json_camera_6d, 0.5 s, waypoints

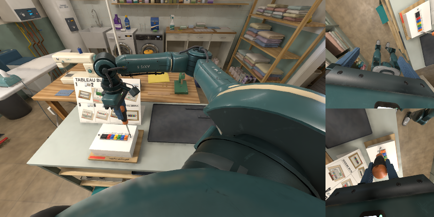R -173 20 491, -1 72 69, -10 69 -72, 33. L -335 100 131, 0 72 69, 70 -49 51, 109. Base. Head -45 44. Camera 625, 0 -72 -70
{"right": {"position": [-0.173, 0.020, 0.491], "rotation": [0.994, 0.080, -0.068, -0.105, 0.689, -0.718], "gripper": 0.033}, "left": {"position": [-0.335, 0.100, 0.131], "rotation": [-0.710, -0.490, 0.506, 0.705, -0.491, 0.512], "gripper": 0.109}, "base": [0.000, 0.000, 0.000], "head": [-0.787, 0.772]}

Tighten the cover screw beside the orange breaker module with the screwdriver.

{"right": {"position": [-0.174, 0.017, 0.487], "rotation": [0.994, 0.078, -0.071, -0.106, 0.690, -0.716], "gripper": 0.000}, "left": {"position": [-0.334, 0.100, 0.130], "rotation": [-0.709, -0.491, 0.506, 0.705, -0.491, 0.512], "gripper": 0.109}, "base": [0.000, 0.000, 0.000], "head": [-0.786, 0.772]}
